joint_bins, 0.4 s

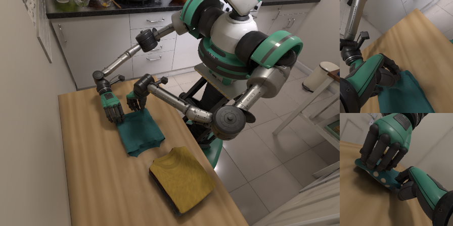R joints 54 34 -57 60 130 -66 -94, 538 -85 810, 0 54 -84, 3 84 54, 4, tips 17 42 122, 22 61 125, 4 60 125, -13 56 122, -28 58 109. L joints 74 18 -83 90 78 -66 -22, 431 -79 835, 0 21 -98, 1 98 21, 0, tips 17 -43 123, 22 -56 125, 4 -55 125, -13 -51 122, -28 -53 110. Torso joints 249. Base. Camera 687 429 1485, -43 -49 -76, -83 55 11

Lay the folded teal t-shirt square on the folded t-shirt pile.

138 135 117 147 109 139 153 0 128 128 128 128 128 128 128 128 128 128 128 128 128 128 128 130 126 130 127 129 126 129 0 128 128 128 127 129 128 128 128 128 128 128 128 128 128 128 128 128 128 128
